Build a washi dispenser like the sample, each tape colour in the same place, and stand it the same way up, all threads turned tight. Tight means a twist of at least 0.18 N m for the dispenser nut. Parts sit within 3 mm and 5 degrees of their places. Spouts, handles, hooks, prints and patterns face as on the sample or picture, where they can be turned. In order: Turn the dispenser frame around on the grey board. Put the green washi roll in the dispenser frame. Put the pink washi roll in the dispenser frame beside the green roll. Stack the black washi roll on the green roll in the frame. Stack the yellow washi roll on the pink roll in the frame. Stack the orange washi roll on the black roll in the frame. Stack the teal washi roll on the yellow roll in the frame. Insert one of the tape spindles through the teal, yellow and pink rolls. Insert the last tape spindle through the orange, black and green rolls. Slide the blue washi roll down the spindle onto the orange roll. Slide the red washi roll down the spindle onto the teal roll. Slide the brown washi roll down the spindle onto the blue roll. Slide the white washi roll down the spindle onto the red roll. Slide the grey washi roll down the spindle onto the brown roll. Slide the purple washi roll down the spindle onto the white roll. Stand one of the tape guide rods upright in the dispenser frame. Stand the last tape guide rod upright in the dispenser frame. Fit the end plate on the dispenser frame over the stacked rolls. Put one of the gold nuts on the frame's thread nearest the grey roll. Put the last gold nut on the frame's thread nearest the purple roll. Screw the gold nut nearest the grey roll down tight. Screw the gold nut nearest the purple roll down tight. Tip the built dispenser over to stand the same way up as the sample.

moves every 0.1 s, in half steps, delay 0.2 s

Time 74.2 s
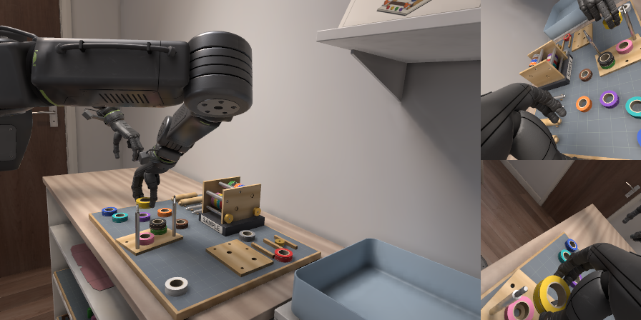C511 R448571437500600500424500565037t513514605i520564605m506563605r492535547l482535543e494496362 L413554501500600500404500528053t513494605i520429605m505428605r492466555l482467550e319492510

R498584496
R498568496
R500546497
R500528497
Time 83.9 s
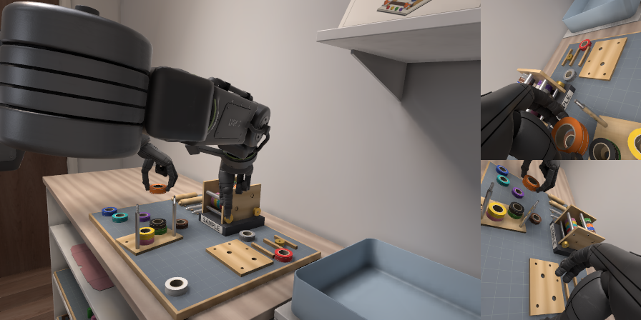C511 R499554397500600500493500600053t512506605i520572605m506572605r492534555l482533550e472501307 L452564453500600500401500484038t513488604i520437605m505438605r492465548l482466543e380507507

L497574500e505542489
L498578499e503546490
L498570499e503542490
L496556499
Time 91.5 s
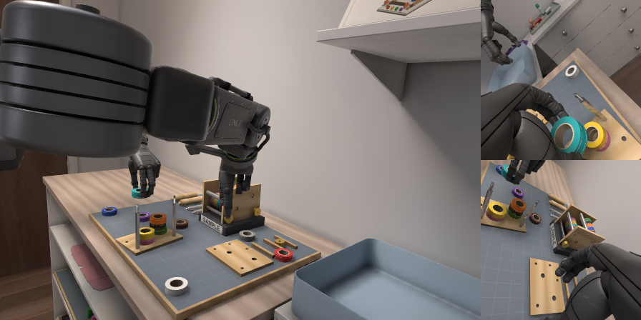C511 R499554397500600500493500600053t512506605i520572605m506572605r492534555l482533550e472501307 L445563440500600501434499575037t512487604i520437605m505436605r492465547l482465543e383483503

hold
hold
hold
hold
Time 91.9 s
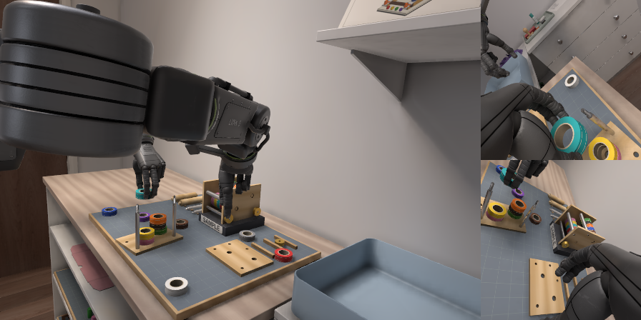C511 R498554397500600500493500600053t512506605i520572605m506572605r492534555l482533550e472501307 L447562437500600500437500577037t512487604i520437605m505436605r492465547l482465543e386484502

L497504500
L497512500
L497522500e508506496
L496532499
L497546500
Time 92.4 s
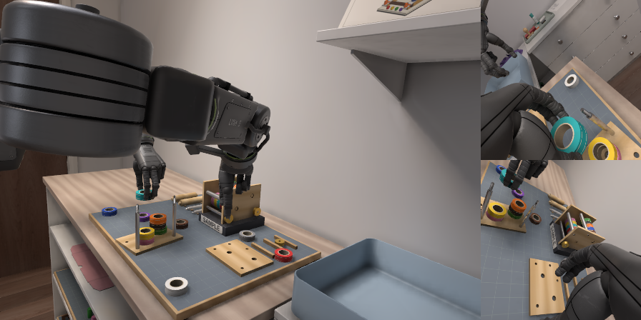C511 R498554397500600500493500600053t512506605i520572605m506572605r492534555l482533550e472501307 L447563437500600500437500577037t512487604i520437605m505436605r492465547l482465543e387485502

L498560499
L498574499
L497580500
L496572499
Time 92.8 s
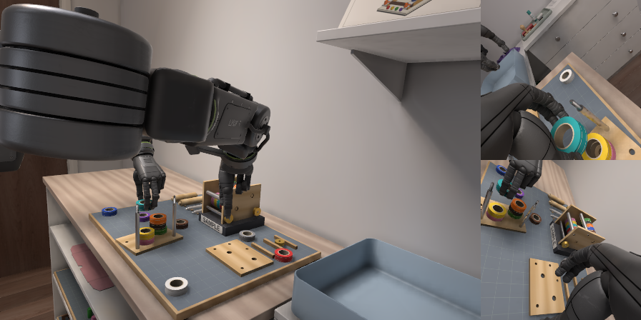C511 R499554397500600500493500600053t512506605i520572605m506572605r492534555l482533550e472502307 L447572437500600500437500577037t512487604i520437605m505436605r492465547l482465543e389489501

L496558499
L496540499
L497526500
hold
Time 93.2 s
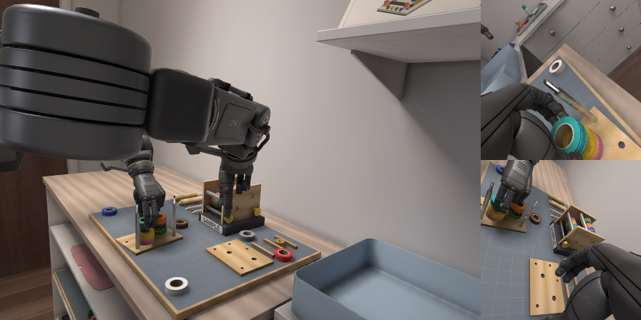C511 R499554397500600500493500600053t512506605i520572605m506572605r492534555l482533550e472502307 L447582437500600500437500577037t512487604i520437605m505436605r492465547l482465543e391497500

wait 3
Lt500494499i500503499m500503499
Lt500499500i500501500m500501500
Lt500501500i500499500m500499500
Lt500501500i500498500m500498500
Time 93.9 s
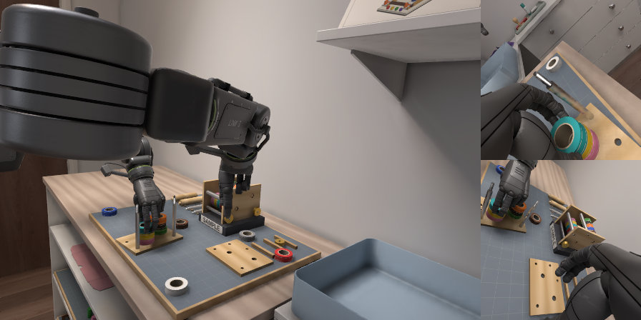C511 R499554397500600500493500600053t512506605i520572605m506572605r492534555l482533550e472502307 L447584437500600500437500577040t512488604i520436605m505436605r492465547l482465543e391498500

Lt500502500i500497500m500497500
Lt500502500i500497500m500497500
Lt500505500i500494500m500494500r500501503l500501502
Li500494500l501502503
Lm500496500r500501506l501502505
Ll500500503
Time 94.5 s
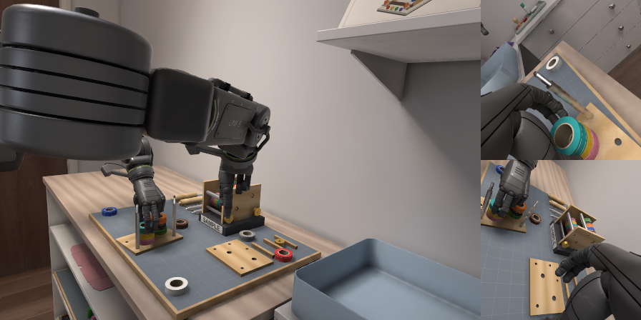C511 R499554397500600500493500600053t512506605i520572605m506572605r492534555l482533550e472502307 L447584437500600500437500577049t512492604i520431605m505430605r492466548l482466544e391498500

Ll500500503
Lr500500502
L497490500r500500502e505484496
Re502498501 L498472503l500500501e502472501
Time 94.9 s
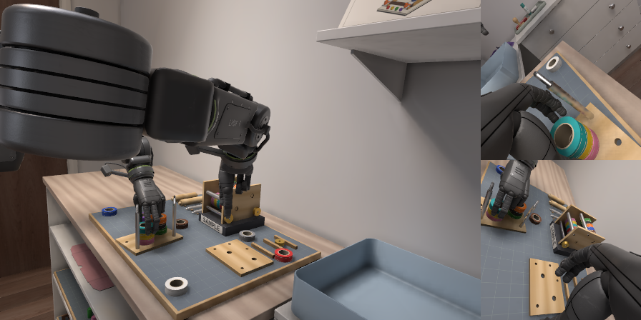C511 R499554397500600500493500600053t512506605i520572605m506572605r492534555l482533550e472502307 L447584437500600500437500577053t512494604i520428605m505428605r492466554l482467549e391498500

L497456518502500497500e489458505
L498446540504500495500e472456514
L498450570506500492500
L502466600508500489500
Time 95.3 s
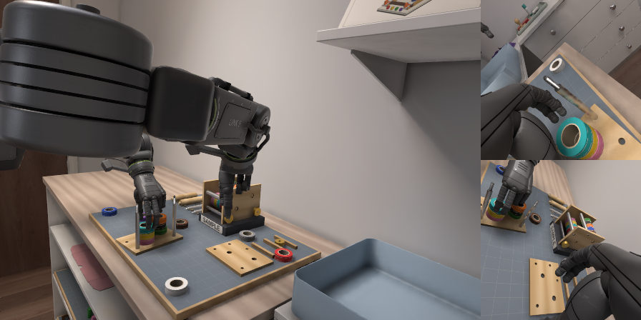C511 R499554397500600500493500600053t512506605i520572605m506572605r492534555l482533550e472501307 L447579439501600501437500577053t512494604i520428605m505428605r492466555l482467550e390493501

L503482621511500488500
R497498500 L504494634512500487500
L503498638512500487500
L503500638512502487500
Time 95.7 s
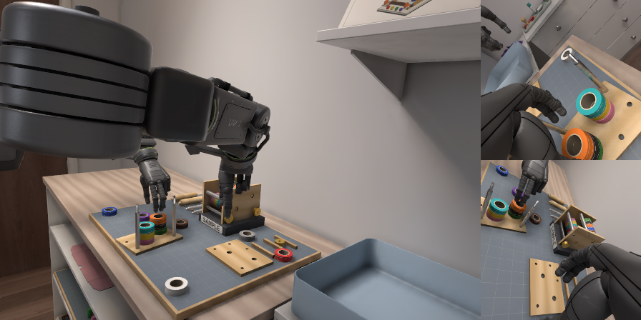C511 R498554397500600500493500600053t512506605i520572605m506572605r492534555l482533550e472501307 L449575457508600506437500577053t512494604i520428605m505428605r492466555l482467550e379492507

L503500638513502485500
L502500640513500485500e439538520
L504500641513500485500e448536514
L504500641513500485500e456536510
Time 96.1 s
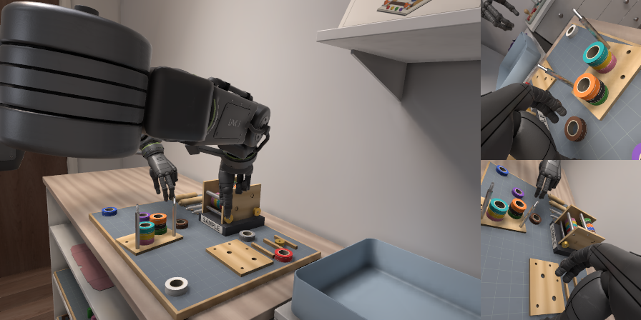C511 R498554397500600500493500600053t512506605i520572605m506572605r492534555l482533550e472501307 L450575479515598512437500578053t512494604i520428605m505428605r492466555l482467550e367499512

L505500640513500485500e461538506
L503504638513500485500e473540503
L503518636512500487500e484546498
L503540628512500487500e500558493
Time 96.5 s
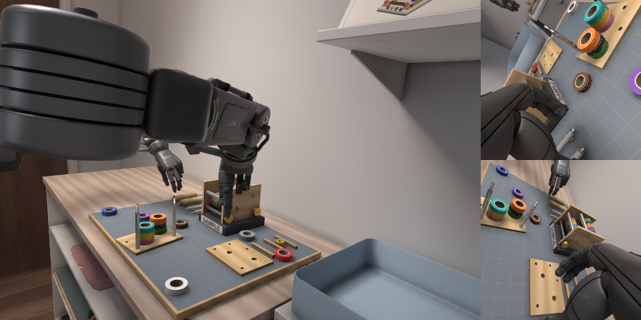C511 R498554397500600500493500600053t512506605i520572605m506572605r492534555l482533550e472501307 L452575501523596518437500578053t512494604i520428605m505428605r492466555l482467550e360505514

L502554610511500488500e510560490
L501556584510500490500
L500544554
L500526527
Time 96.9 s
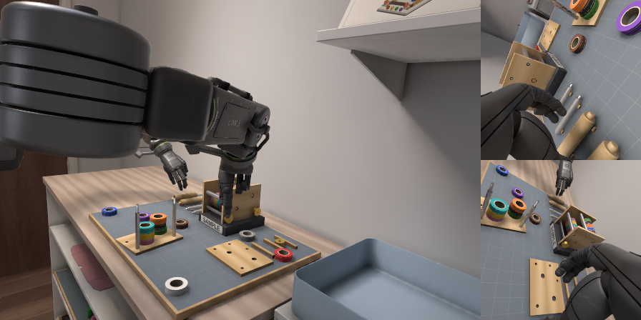C511 R498554397500600500493500600053t512506605i520572605m506572605r492534555l482533550e472501307 L452582520529593523437500578053t512494604i520428605m505428605r492466555l482467550e360513512

hold
hold
hold
hold
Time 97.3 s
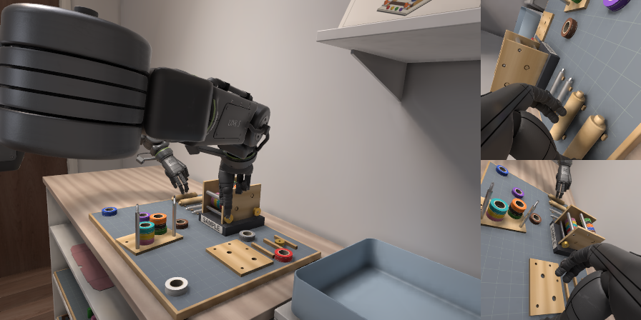C511 R498554397500600500493500600053t512506605i520572605m506572605r492534555l482533550e472502307 L453585524530592525437500578053t512494604i520428605m505428605r492466555l482467550e361516512

L498508499t500494500i500506500m500505500
L498518499
L498534499t500494500i500506500m500505500
L498542499498498499500t500496500i500505500m500505500
L497538498t500496500i500504500m500505500
